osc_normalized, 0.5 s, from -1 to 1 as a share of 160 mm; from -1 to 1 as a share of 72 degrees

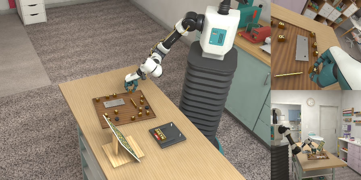R 337 -463 84, 0 1 -100, 16 -99 -1, 7, tips 15 31 124, 15 61 125, 6 45 63, -11 42 56, -22 42 51. Base. Camera 1725 -57 1204, -76 -21 -61, -29 96 4

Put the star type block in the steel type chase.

[-0.009, -0.003, -0.003, 0.000, 0.000, 0.000, 1.00, 0.000, 0.000, 0.000, 0.000, 0.000, 0.000, 0.000, 0.000, 0.000, 0.000, 0.000, 0.000, 0.000, 0.000, 0.000, 0.004, 0.004, 0.020]
